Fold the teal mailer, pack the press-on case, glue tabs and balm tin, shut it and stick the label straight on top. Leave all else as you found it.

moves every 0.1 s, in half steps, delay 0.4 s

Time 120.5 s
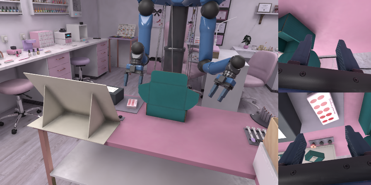C522 R491601521489594468595500469080e508579612 L604602489451583472552502415050e616579580

R507506508507484499503
R510514516515470496500
R509524518517468497500
R508526515514472498500
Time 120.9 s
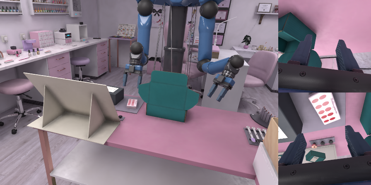C522 R490602521489594468595500469080e507579612 L604602489452583472552501415050e616579580

R506518510510484498500
hold
hold
hold
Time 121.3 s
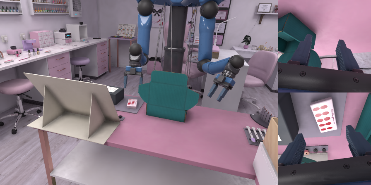C522 R492605524497597476599501488083e507579611 L604602490452583472552501415050e616579580

hold
hold
hold
hold
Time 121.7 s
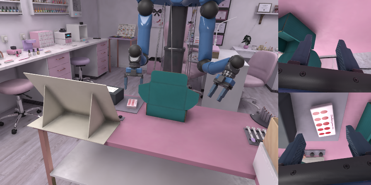C522 R493607525498598479600500492083e507579610 L604602489452583472552501415050e616579580

L499498502
L498496504
hold
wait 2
R498532486
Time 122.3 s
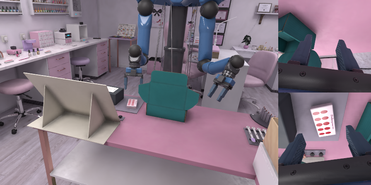C522 R493607525498598479600500492083e507579610 L604602490452583472552501415050e616579580

R498566472
R497572474
R497566483
R499560493 L500500500
